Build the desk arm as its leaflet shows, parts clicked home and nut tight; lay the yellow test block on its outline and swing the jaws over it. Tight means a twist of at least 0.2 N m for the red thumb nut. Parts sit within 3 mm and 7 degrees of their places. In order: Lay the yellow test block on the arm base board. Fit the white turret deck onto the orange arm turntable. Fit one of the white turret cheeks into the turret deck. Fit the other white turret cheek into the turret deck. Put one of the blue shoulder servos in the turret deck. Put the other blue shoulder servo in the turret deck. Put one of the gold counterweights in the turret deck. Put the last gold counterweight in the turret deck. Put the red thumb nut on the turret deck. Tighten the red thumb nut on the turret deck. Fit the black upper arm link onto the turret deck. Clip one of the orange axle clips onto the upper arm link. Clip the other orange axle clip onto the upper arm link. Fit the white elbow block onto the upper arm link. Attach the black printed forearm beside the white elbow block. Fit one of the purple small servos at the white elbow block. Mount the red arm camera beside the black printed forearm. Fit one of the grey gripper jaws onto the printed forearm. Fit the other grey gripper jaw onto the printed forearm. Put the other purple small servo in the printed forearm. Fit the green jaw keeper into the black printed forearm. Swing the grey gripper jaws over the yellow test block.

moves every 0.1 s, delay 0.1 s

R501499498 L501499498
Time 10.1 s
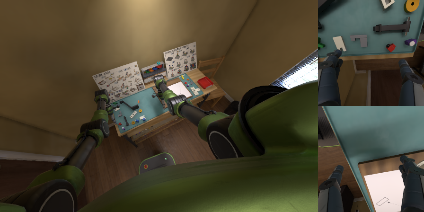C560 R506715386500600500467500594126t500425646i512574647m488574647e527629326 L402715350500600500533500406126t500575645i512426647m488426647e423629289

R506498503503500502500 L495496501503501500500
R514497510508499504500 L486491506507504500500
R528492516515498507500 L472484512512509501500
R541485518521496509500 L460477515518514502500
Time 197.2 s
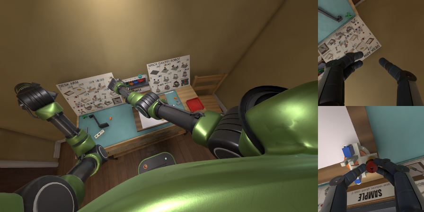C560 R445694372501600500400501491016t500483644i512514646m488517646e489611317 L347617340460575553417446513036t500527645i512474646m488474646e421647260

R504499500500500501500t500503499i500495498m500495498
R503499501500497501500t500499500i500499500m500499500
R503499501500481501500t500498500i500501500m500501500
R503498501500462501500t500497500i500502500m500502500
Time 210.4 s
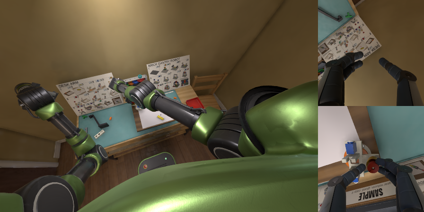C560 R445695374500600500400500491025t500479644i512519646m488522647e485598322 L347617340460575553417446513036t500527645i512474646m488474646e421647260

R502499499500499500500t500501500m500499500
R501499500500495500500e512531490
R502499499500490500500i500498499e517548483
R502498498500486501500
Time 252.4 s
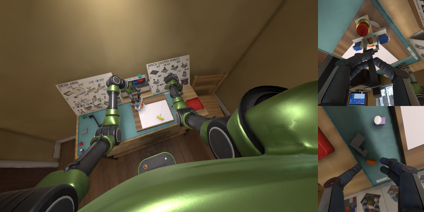C560 R540708398500600501400500501042t500470645i512529646m488529647e539641313 L456682375535592482555496583005t500513645i512492644m488489646e437636284

L500499498503500501500
L501500498505499503500
L501500498508498504500
L501500497509498505500
L500500497509498505500
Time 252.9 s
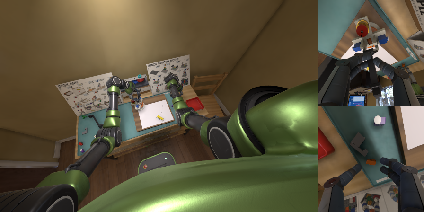C560 R540708398500600501400500501042t500470645i512529646m488529647e539641313 L456682375533593486555494583005t500513645i512492644m488489646e438638282

L500500497509498505500
L500502498
L500504498504499502500
L500505499
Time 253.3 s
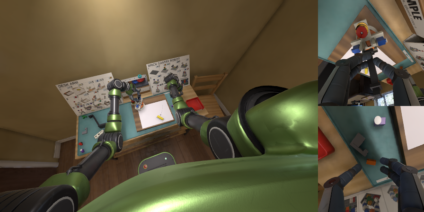C560 R540708398500600501400500501042t500470645i512529646m488529647e539641313 L456683375528596495554488584005t500513645i512492644m488489646e439642277

L500506499
L500506498
L500506498
L500506498
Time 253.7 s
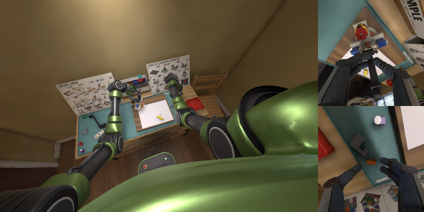C560 R540708398500600501400500501042t500470645i512529646m488529647e539641313 L456685375527596497553488584005t500513645i512492644m488489646e440642276

L500506499
L500506499
L500506499
L500505499
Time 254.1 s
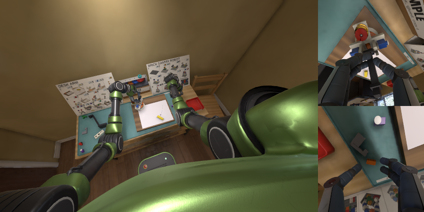C560 R540708398500600501400500501042t500470645i512529646m488529647e539641313 L456687375527596497553488584005t500513645i512492644m488489646e440642276

L500505498
L499504498t500494498i500501500
L499504498t500492497i500502500m500509497
Lt500491496i500503499m500510496
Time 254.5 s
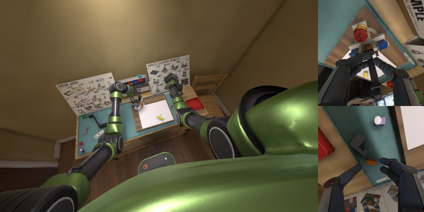C560 R540708398500600501400500501042t500470645i512529646m488529647e539641314 L456688375527596497553488584005t500513645i512493644m488489646e440642276

Lt500490496i500504499m500511496
Lt500489495i500504498m500513495
Lt500487494i500504498m500514494
L500499499
R499498499 Lt500488495
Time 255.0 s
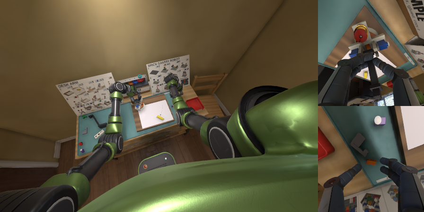C560 R540708398500600501400500501042t500470645i512529646m488529647e539641314 L456688375527596497553488584001t500511644i512498642m488489646e439642276

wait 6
R500498498 Lt500489495
R500490498 Lt500495498m500507498
R500483498499500500500 Lt500501500m500500501
R500491498 Lt500502500i500498500m500498500
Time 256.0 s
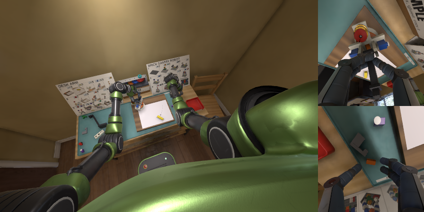C560 R540707398500600500400500502042t500470645i512529646m488529647e539641313 L456688375527596496553488584001t500512644i512499642m488488646e440642276

R500504499 L499498499t500503500i500497501m500497500
R500511498 L498492498t500503500i500495501m500496500
L495484498m500497500
L493474498i500494501
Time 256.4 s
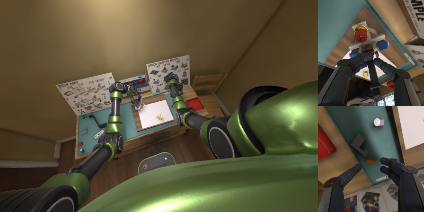C560 R540707398500600499400500502042t500470645i512529646m488529647e539641314 L456687375527596497553488584008t500515644i512495643m488484646e440642276

L489465497t500502500i500492502m500499500
L479455494502498500500t500502501i500491503m500499500
L466448490505495501500t500502501i500492503
R499499499 L449446483508491501500m500499500
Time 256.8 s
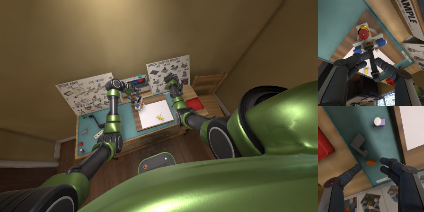C560 R540708398500600500400500501042t500470645i512529646m488529647e539641313 L452676374527596498553487584015t500518645i512487645m488483646e437642276

R499499499 L435449476511488502500t500501500i500497501
L425452471514485503500
L421454468516483504500
L419454468517482506500i500499500
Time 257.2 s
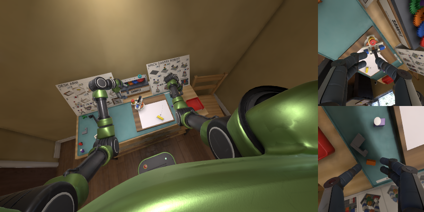C560 R540708398500600499400500501042t500470645i512529646m488529647e539641314 L432661368524596513542477588019t500519645i512483646m488482646e432646267

L420455468517481507500
L420455468517480508500
L421455468518479509500
L420455468517479510500
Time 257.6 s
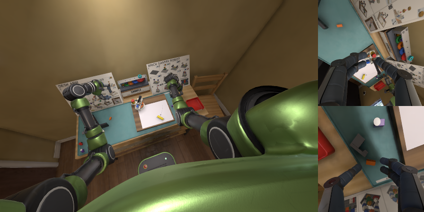C560 R540708398500600500400500501042t500470645i512529646m488529647e539641314 L410648361515593532528465589019t500519645i512482646m488482646e429648261

L420455469517480511500
L420455469515480512500
L421455469514481512500
L422455470513482512500
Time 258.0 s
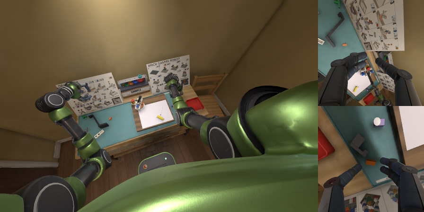C560 R540708398500600500400500501042t500470645i512529646m488529647e539641314 L385635352497586550513451586019t500519645i512482646m488482646e424650255

L424457471511484511500
L435463475509487509500
L450471480506491507500
L469481487
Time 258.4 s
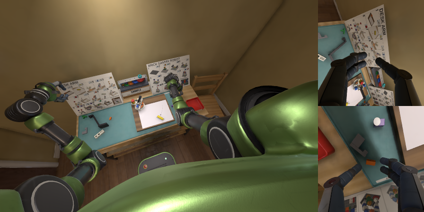C560 R540708398500600500400500501042t500470645i512529646m488529647e539641314 L359620343476577559504440580019t500519645i512482646m488482646e416647254

hold
hold
hold
hold
